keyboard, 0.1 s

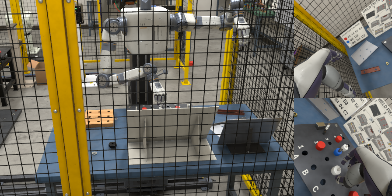R 81 836 1724, -1 100 -4, 51 -3 -86, 21, tips 16 21 124, 15 72 126, 6 44 73, -10 41 63, -21 39 59. L 527 483 1839, 0 100 0, -16 0 99, 96, tips 15 12 123, 21 -106 124, 4 -106 125, -13 -107 122, -28 -104 102. Base. Camera 910, 0 42 91, 100 0 0

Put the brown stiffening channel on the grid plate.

R> a2 r3 w3 k2 q1 j1 x1 ring 0 0 2
